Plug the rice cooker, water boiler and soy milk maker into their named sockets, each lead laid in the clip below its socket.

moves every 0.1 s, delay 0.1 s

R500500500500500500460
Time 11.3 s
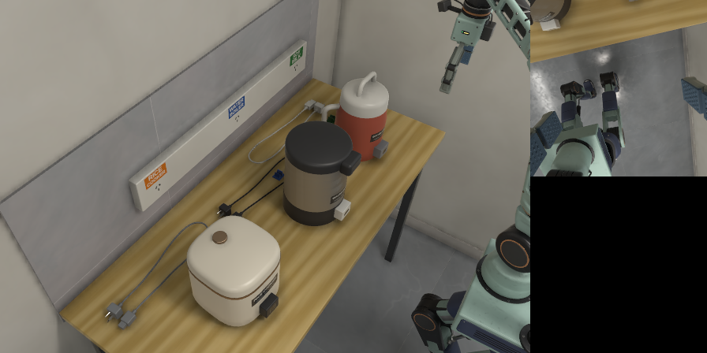C547 R620705526500600500554500584138e644662446

R497504502500502501460
R491511504501505502460
R485519507502508502460
R479524510503511503460
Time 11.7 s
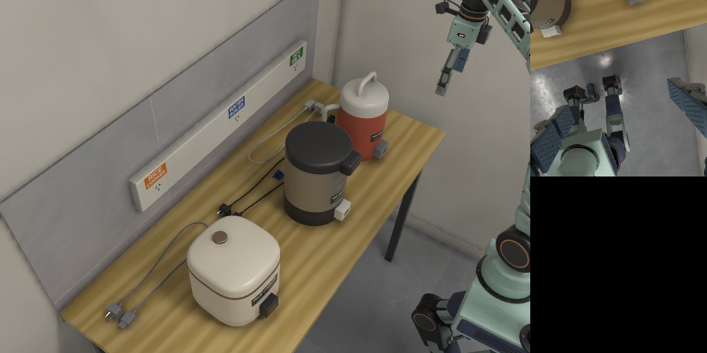C547 R618708527499600501559500581108e644662446

R475530512504514504460
R473533513504515505460
R475530512504514504468
R477528511504513503500
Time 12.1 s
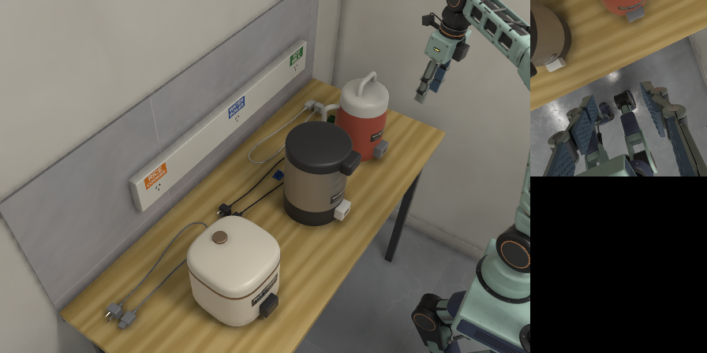C547 R607722532494600506574500567050e643662446

R482522508504510503500
R487515506503507502500
R493508503502504501500
R497504502501502501500
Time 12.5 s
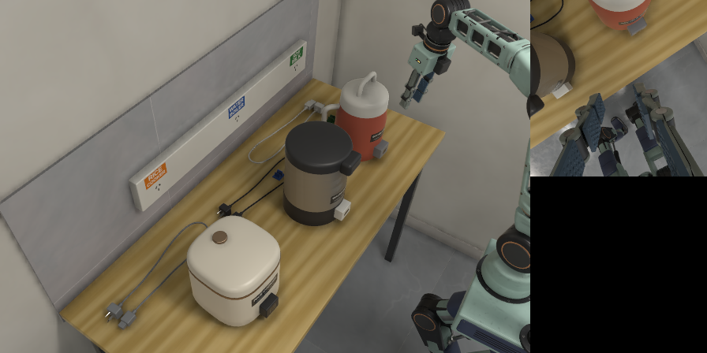C547 R600730535492599512583500557040e641663446

hold
hold
hold
B501499500
B504495500
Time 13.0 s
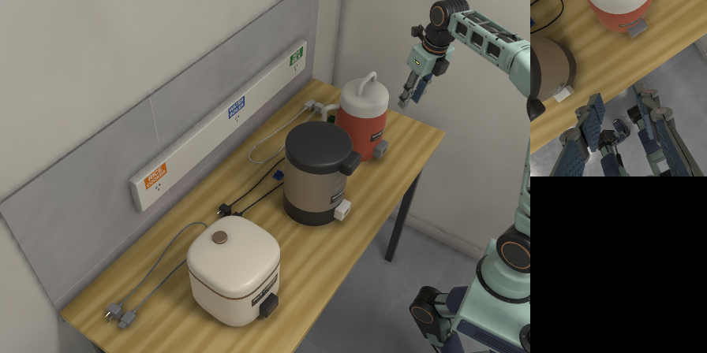C547 R600731536492599513583500556040e641663446

R500500500 B508490499
B512484498
B516479498
B519475498
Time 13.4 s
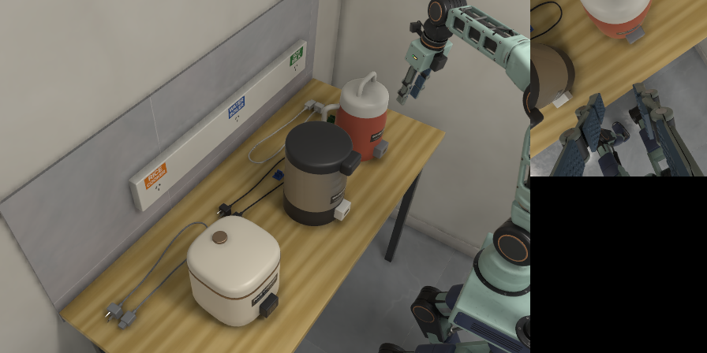C547 R600730542492599513583500555040e641663451

B521472497
B524469497
B526467497
B527464496
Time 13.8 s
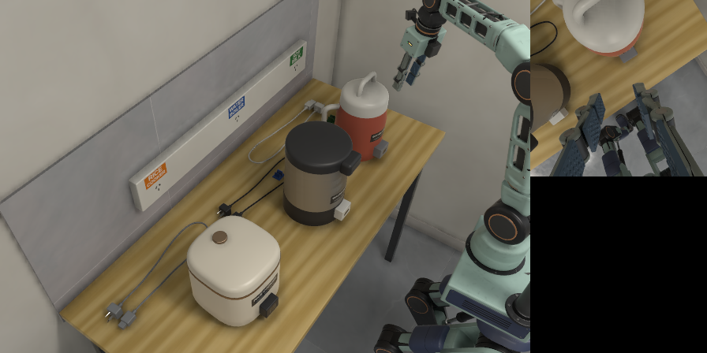C547 R599730559492599513584500555040e640663466

B528464496
B528464497
B528464497
B527465496
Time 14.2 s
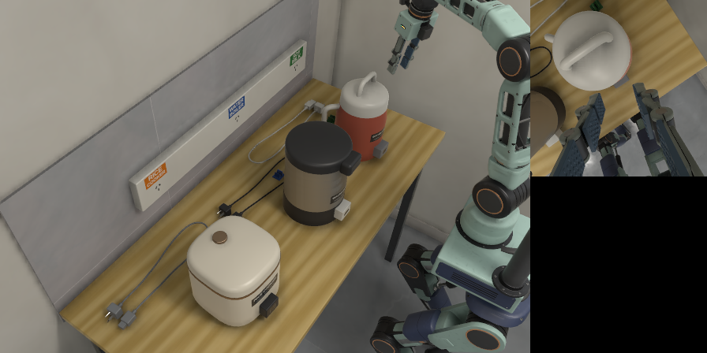C547 R599731579492599513584500554040e638663486

B525466496
B523469497
B521473498
B519476498
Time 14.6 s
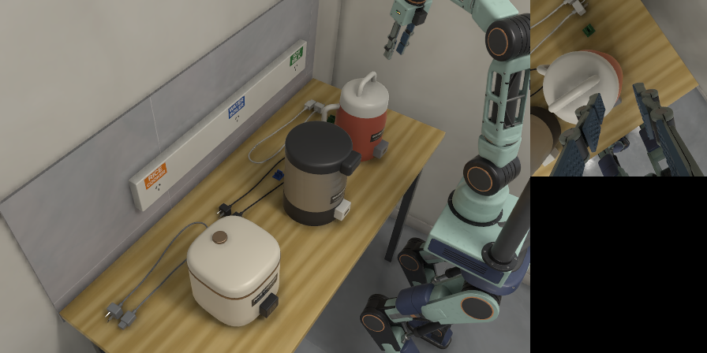C547 R599731598492599513585500553040e637663505

B515480498
B511485498
B507491499
B504496500
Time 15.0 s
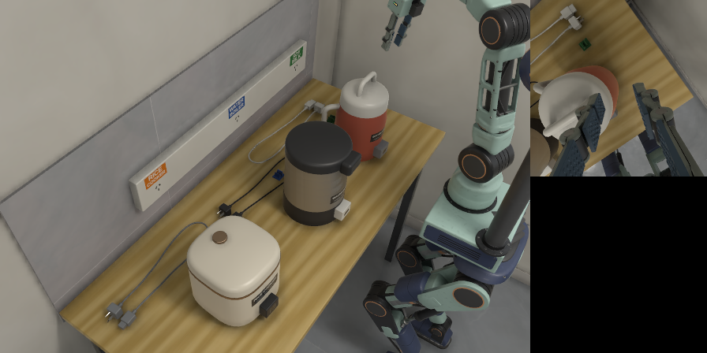C547 R600731608492599513585500553040e637663516

hold
hold
hold
hold
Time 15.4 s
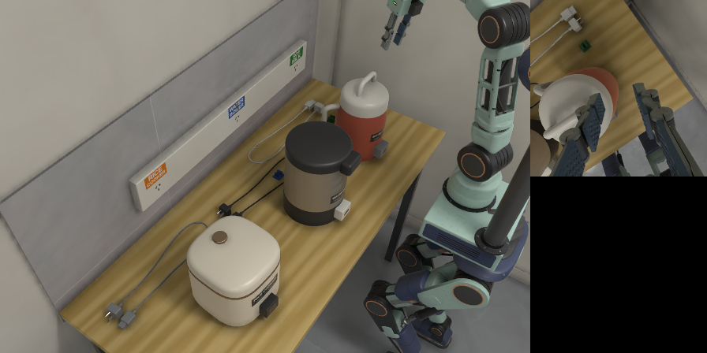C547 R599730609492599513585500553040e637663518

R494508504501504501500
R487516507502508502500
R479525511503511503500
R474530514504514504500
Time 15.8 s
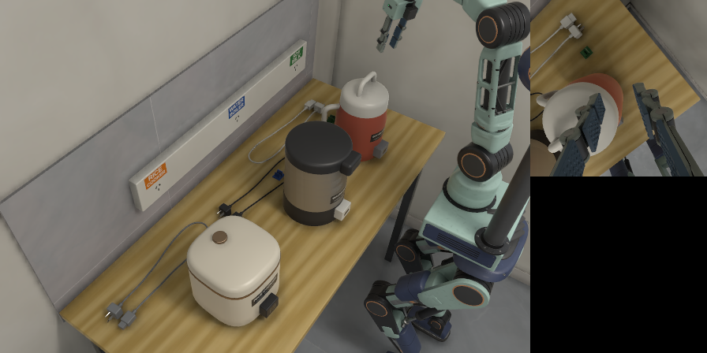C547 R595735611491598515589501545040e636663518

R472533516505516504500
R471535517506517504500
R470535517506517504500
R471535517506517503500
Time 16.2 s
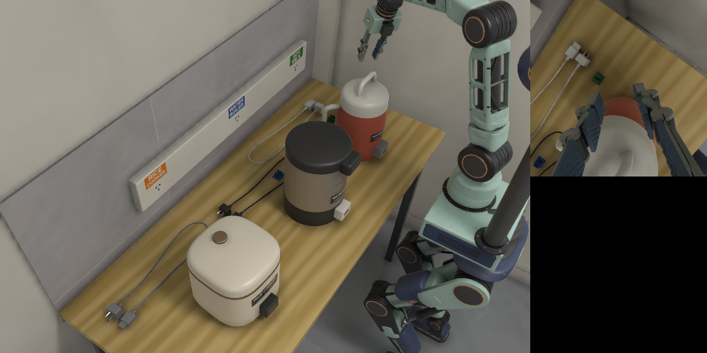C547 R583750618491597524597503523040e630665522

R471536517507517503500
R470535516507517503500
R471535516507517503500
R471536517507517502500
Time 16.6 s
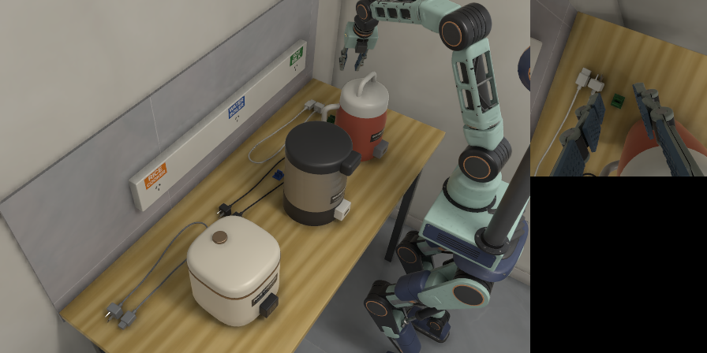C547 R570766625495594535600506498040e618670528

R472535516507517501500
R471536515507517501500
R472536515508517501500
R472536515508517500500
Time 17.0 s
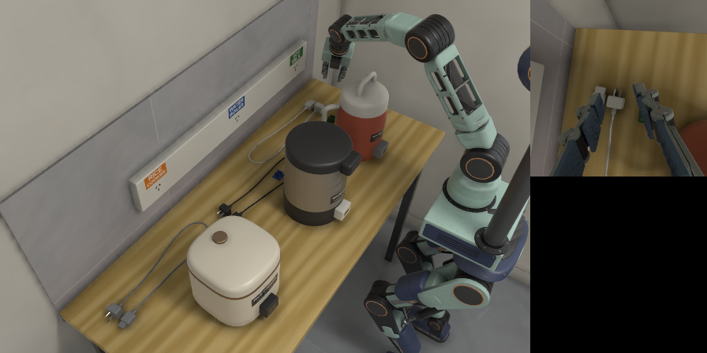C547 R558781631504590544596509473040e601680532

R472536515507517499500
R473536514507517499500
R475535513507516499500
R477531511506514499500
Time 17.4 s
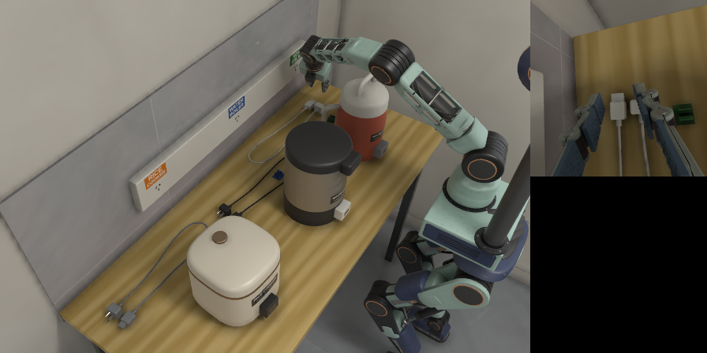C547 R547797637518585550586511450040e581700534

R484523508505510499500
R490516505503507500500
R495507502502503500500
hold
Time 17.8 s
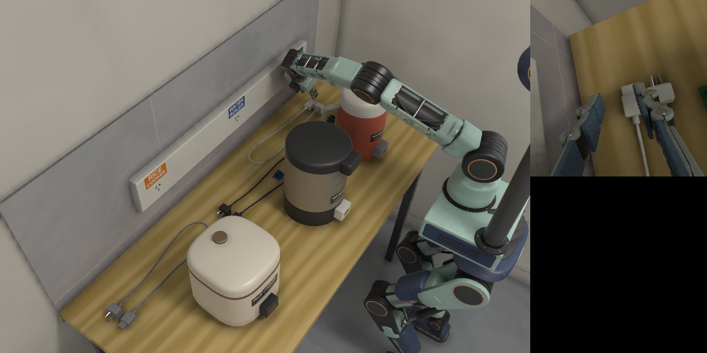C547 R540806640526581552578513439040e572718538

hold
hold
R497506497499501499500
R496512494498502498500
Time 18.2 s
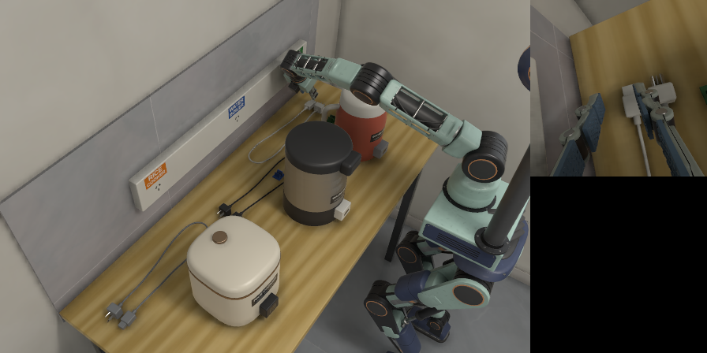C547 R540806640527581552578513439040e572719538

R499514494498502498500
R504512495
R507508494
R507504494
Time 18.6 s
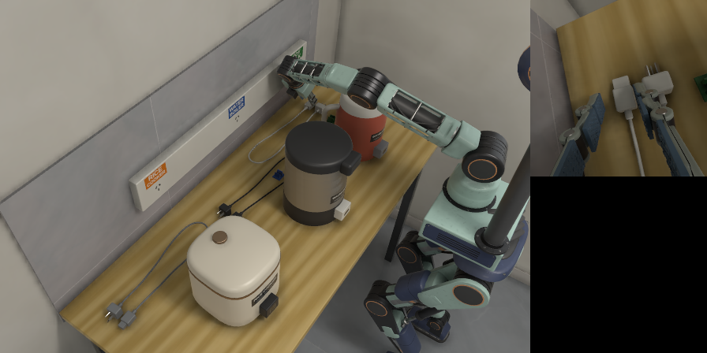C547 R540812638529581550577510437040e570723538

R500502499
R494505504
R494510505
R497512503
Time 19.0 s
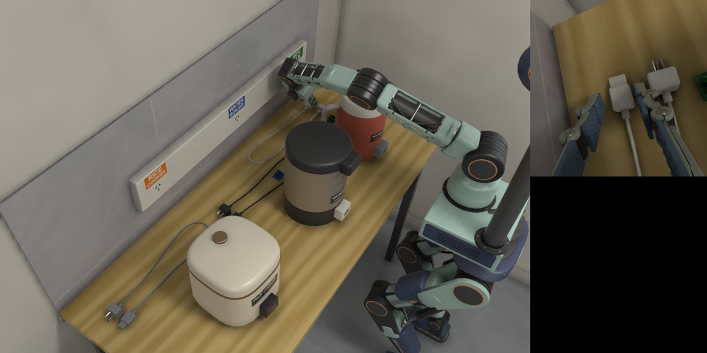C547 R540814638529581550577510437040e570724538

R500508501
hold
hold
hold
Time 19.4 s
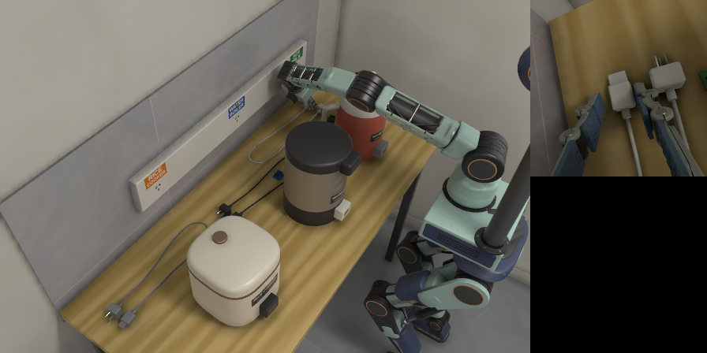C547 R540817638529581550577510437040e570727539

R499500500500500500460
hold
R500500500
hold
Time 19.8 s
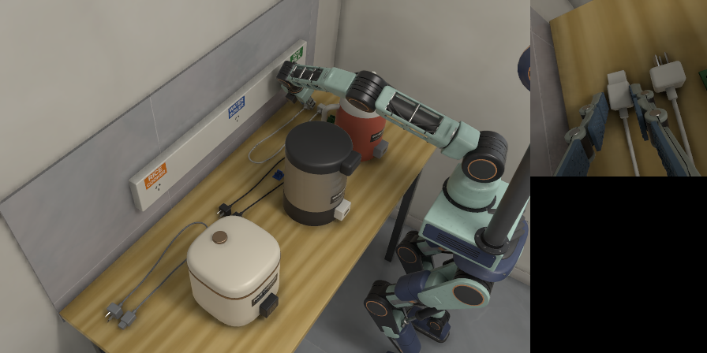C547 R540816638529581550577510437027e570727539

hold
hold
R500498500
R500492498
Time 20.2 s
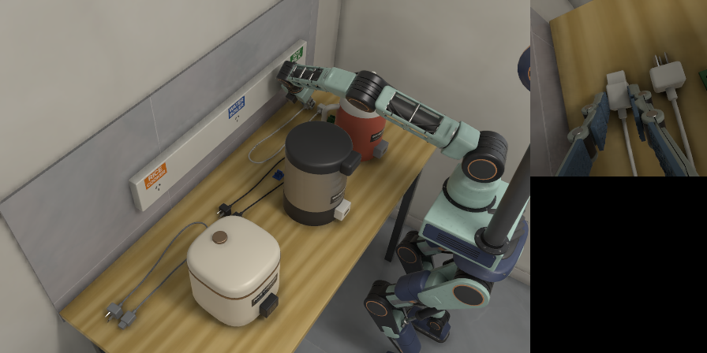C547 R540816638529582550577511437026e570727539

R500486497
R499481496
R499479496
R499481496
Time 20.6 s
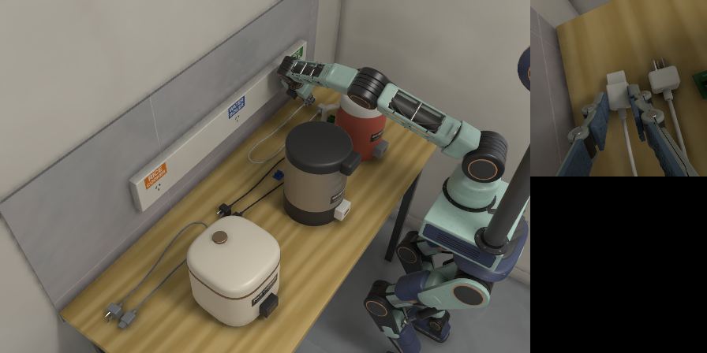C547 R539810637529582550577511437026e570723537

R500487497
R500494499
hold
hold
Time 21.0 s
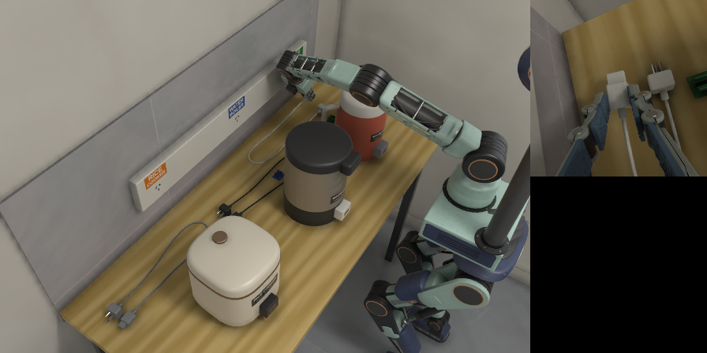C547 R539805636529582550577511437026e571719536

R500495494499496500500
R500488487499492501500
R499481481498487501500
R499479476497484500500
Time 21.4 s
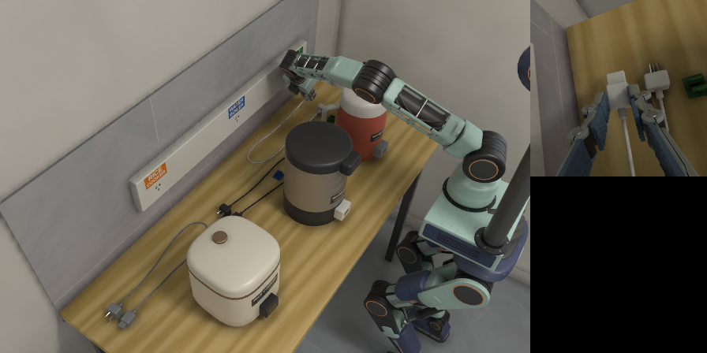C547 R539802632524582551582511444026e572714533

R499477473497483500500
R499476471497482500500
R499475472497482499500
R499475472496482499500
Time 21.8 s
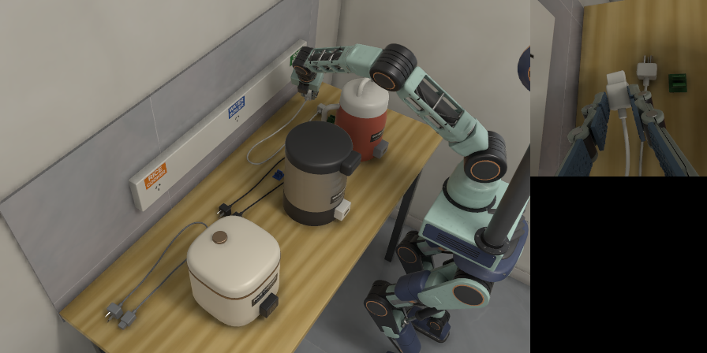C547 R539792620510584553594509468026e579696523

R499476472496482499500
R500475472497482499500
R500475471497481498500
R500476472497482498500
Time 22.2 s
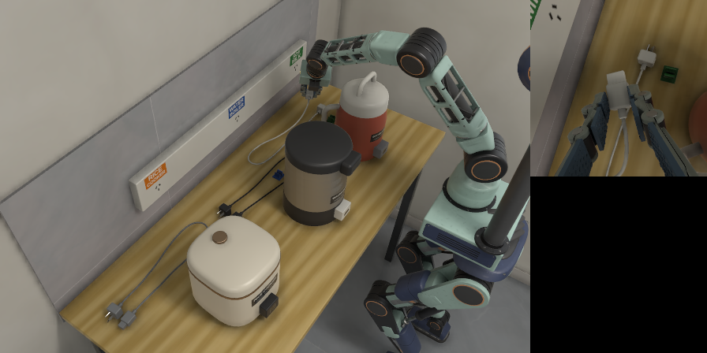C547 R539781608497587550600507495026e593681517

R501476473497482498500
R501476472497482498500
R502475471497482498500
R502476471497482498500
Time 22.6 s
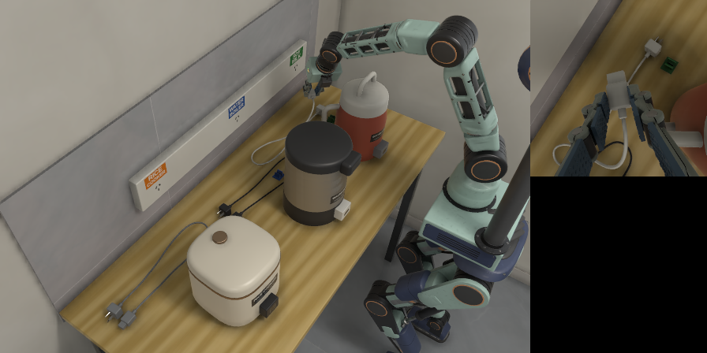C547 R539770596486589544597504522026e607671513

R502476471497482498500
R503477472497482497500
R503477473498482497500
R504480476498484498500
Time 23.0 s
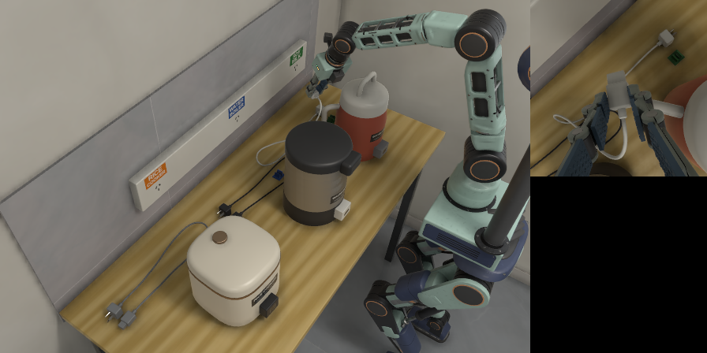C547 R540760583478591536587502548026e621665510

R503483479498486498500
R503484481499488498500
R503486484499490498500
R503488485499491498500
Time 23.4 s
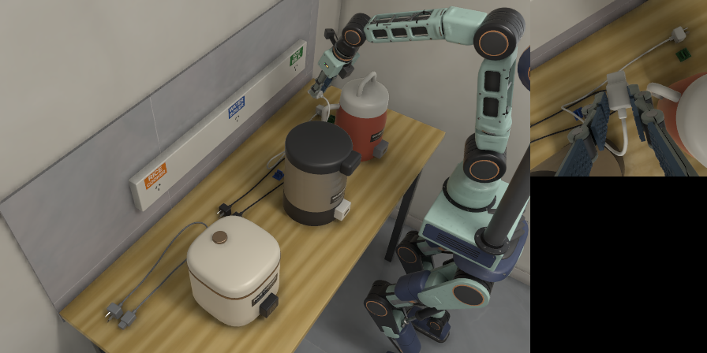C547 R542752574474592530576501565026e630662508

R502490488499492499500
R502492490499494499500
R501496495499496499500
hold
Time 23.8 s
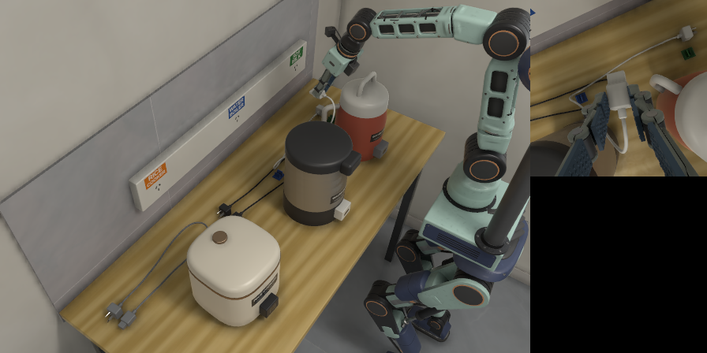C547 R543748569472593525569500573026e635661506

R500500500500500500500
hold
hold
B499500500
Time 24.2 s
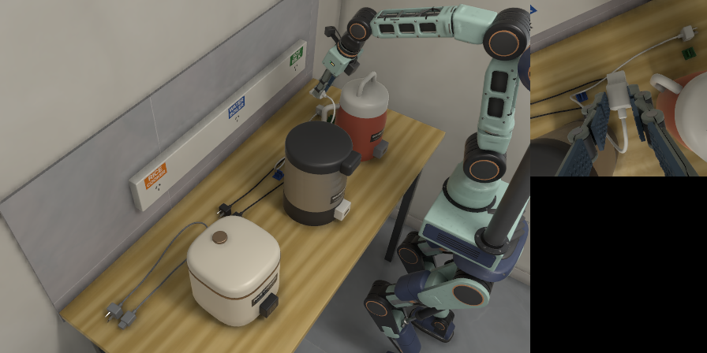C547 R543748569472593525568500573026e635661506

B494497504
B483492512
B471487520
B460482527
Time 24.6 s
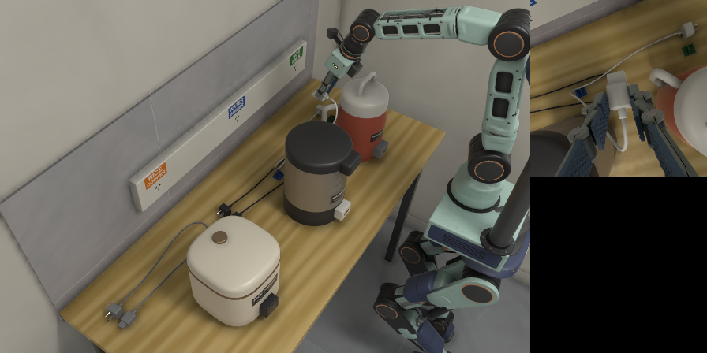C547 R546749566472593524566500575026e638661505

B452477532
B448474536
B444472539
B444472539
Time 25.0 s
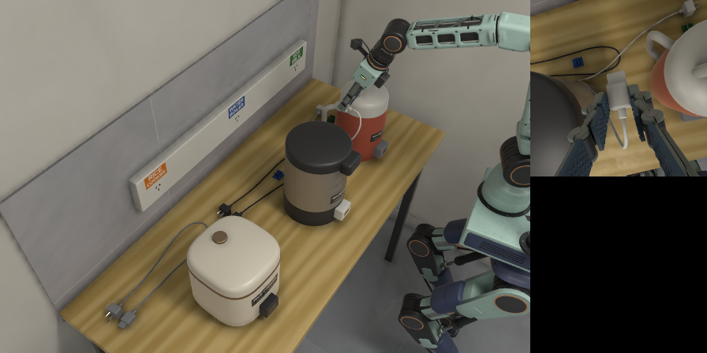C547 R563748551470593522559500581026e658661501

B446474537
B452477533
B458480529
B469485522
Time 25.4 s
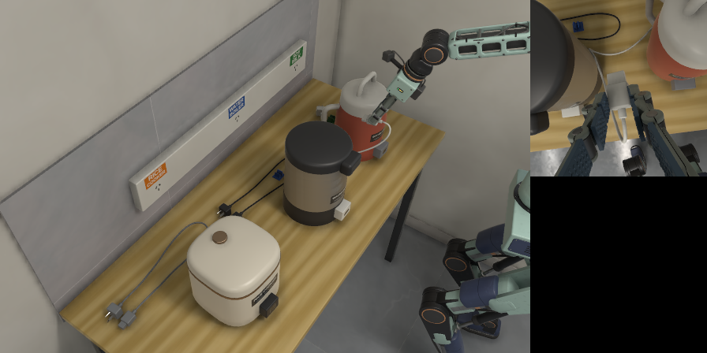C547 R582748538467593518549500587026e684661498

B480490514
B492496506
hold
hold
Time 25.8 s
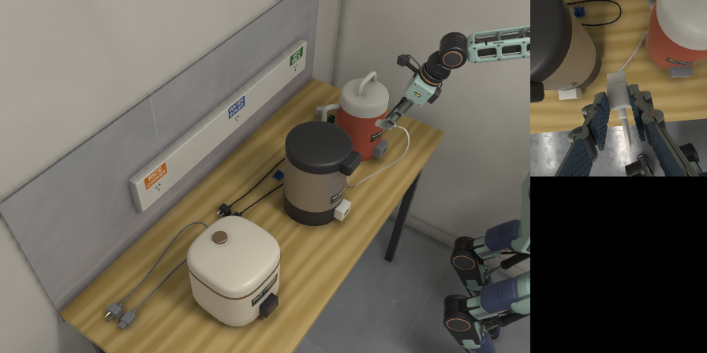C547 R589748534466593517546501589026e695661497

hold
hold
hold
hold
R500508495500501501500
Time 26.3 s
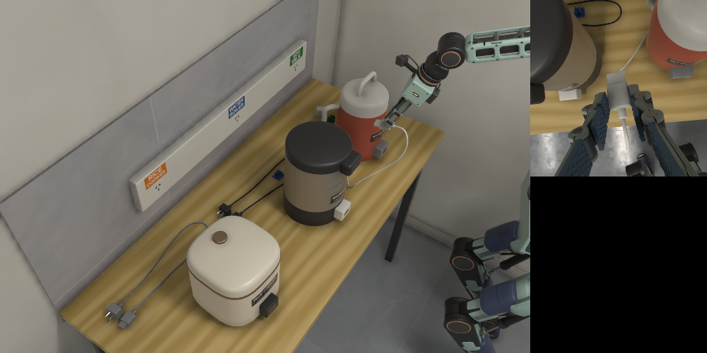C547 R589748534467593517546500589026e694661497

R499518489500501503500
R499528483501502504500
R499533479501503505500
R498538476501503505500
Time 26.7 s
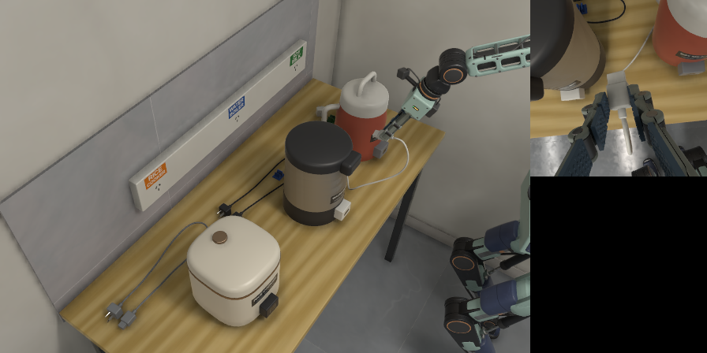C547 R588757528463591519548502587026e694661497

R498541474501503506500
R498541474502503506500
R499540475502503506500
R499540476501503506500
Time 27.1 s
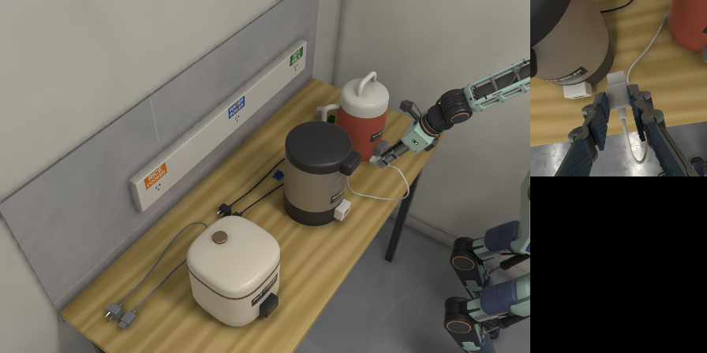C547 R588775517456587523552504585026e691662495

R498537477501503505500
R497532479501503504500
R497526483501502504500e480511462
R498519487500502503500e486512460
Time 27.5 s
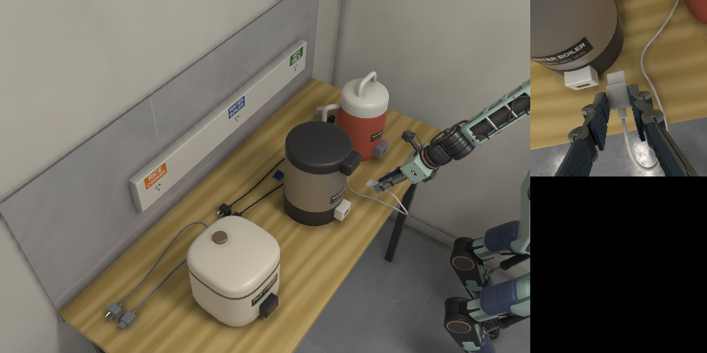C547 R587790508451583526555506583026e680665486

R498513490500501503500e491511463
R498506495e495507478
R500502499e499503492
R500500500e500500499
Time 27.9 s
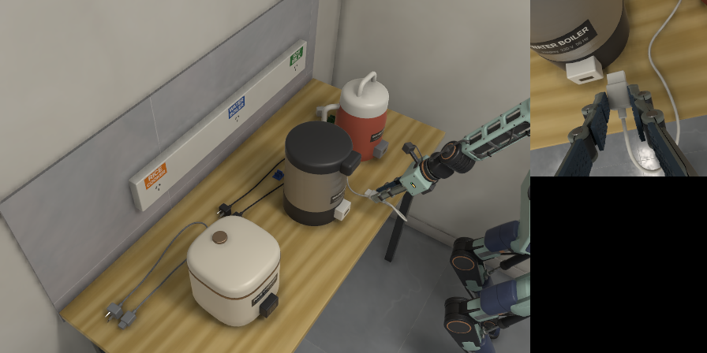C547 R586795504449582527556507583026e676669471

hold
R499501499
R496506495
R493512488
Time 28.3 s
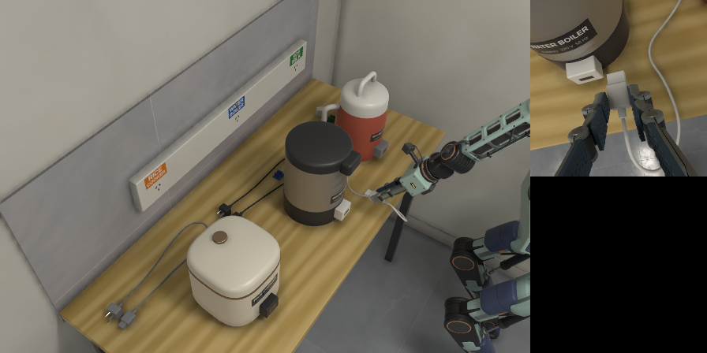C547 R586796504449582527556508583026e675670471

R490517483500499501500
R488519481
R486518479500498502500
R487519483
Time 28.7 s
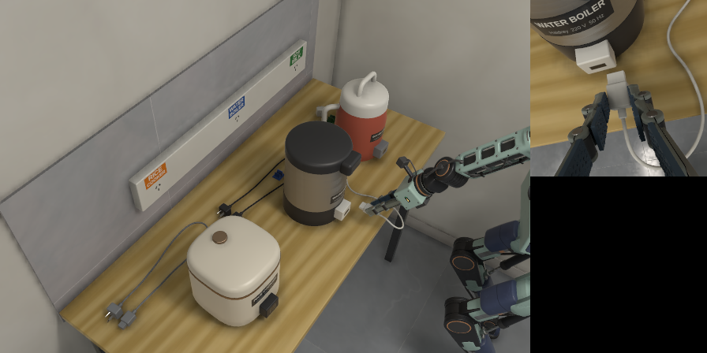C547 R582803497448581526555508583026e671679453

R486513490
R488508498
R493503501
R498501500
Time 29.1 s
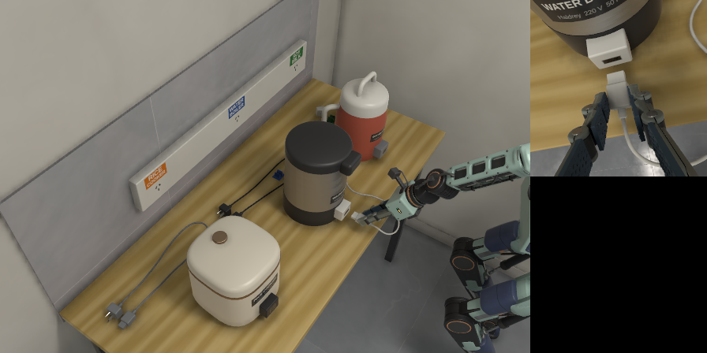C547 R576809494447581526554509584026e666688445

R500500500500500501500
hold
hold
hold
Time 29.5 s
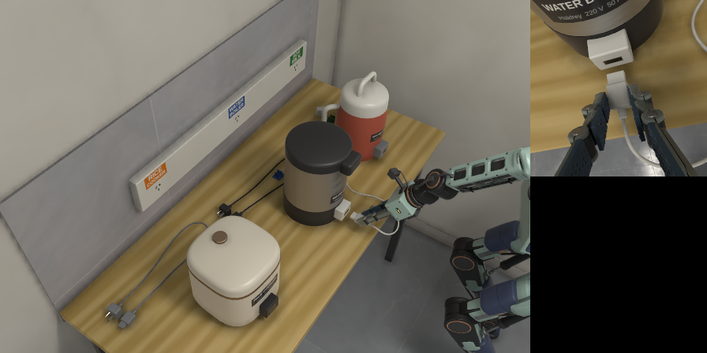C547 R576809494446580526554509584026e666689443

R495498503500500499500
R490497507
R490498508499499499500
R492500506
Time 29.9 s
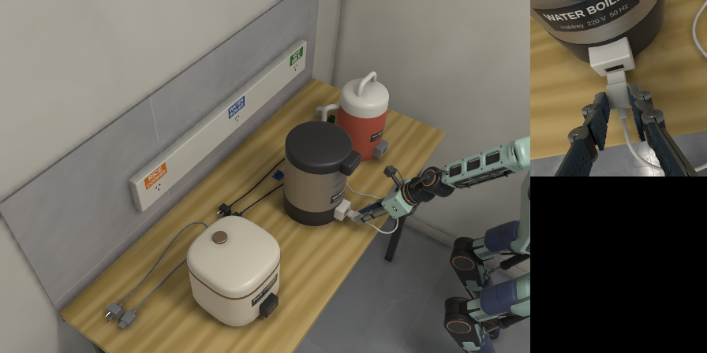C547 R574808496447581526554508584026e664687449

R493500504
R494500504
hold
hold
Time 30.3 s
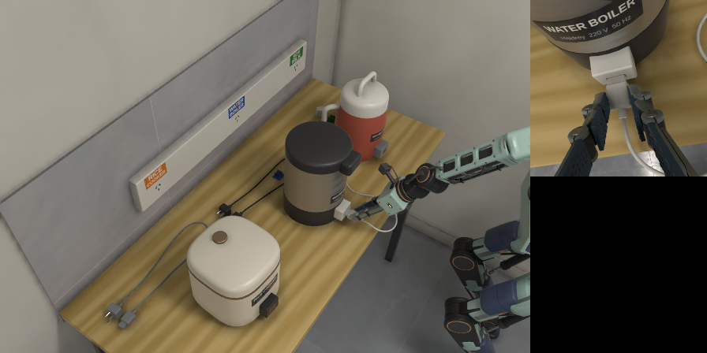C547 R571808497448582525553509584026e660686453

hold
R495499503
R492500506501500501500
R491500507
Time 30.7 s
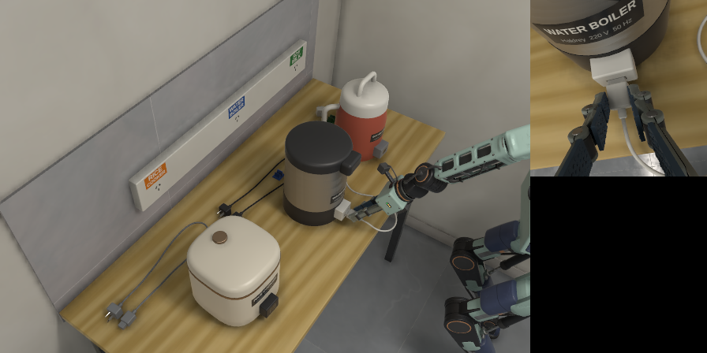C547 R570808498448582525553509584026e660685455

R490500507
R491500506501501501500
hold
hold
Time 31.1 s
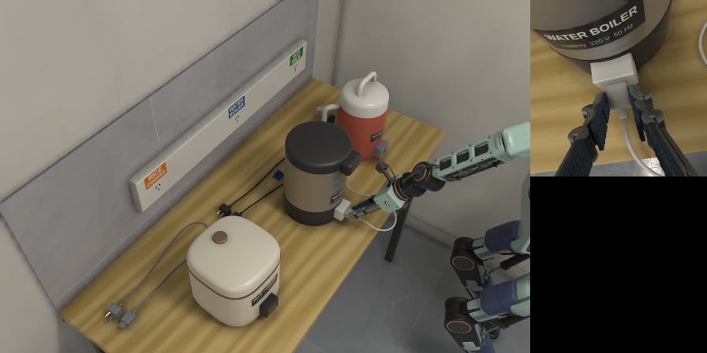C547 R569808498448582525553509584026e658685456

R491500506
R489500507501501502500
R489500508
hold
hold
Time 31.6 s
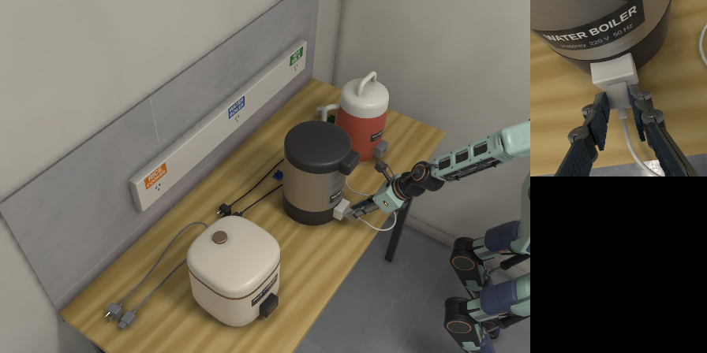C547 R569808499447581525553509584026e658686457

hold
hold
R499500500501500500500
R503499497500499500500
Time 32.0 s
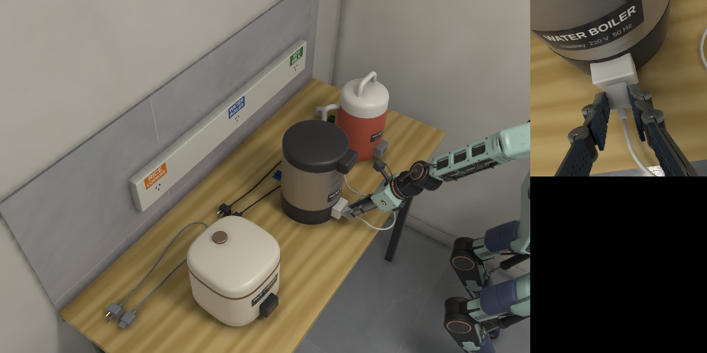C547 R567808500447581525554509584026e657687456

hold
hold
R502499497
hold
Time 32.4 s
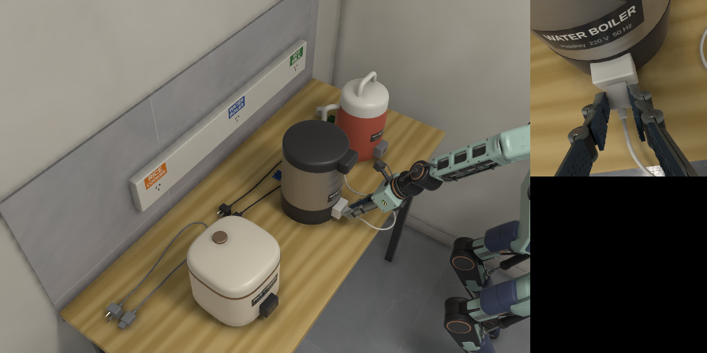C547 R568808500447581525553509584026e658687454

R502499497500500499510
R501499498500500500506
R500499500
R499501500500499500500
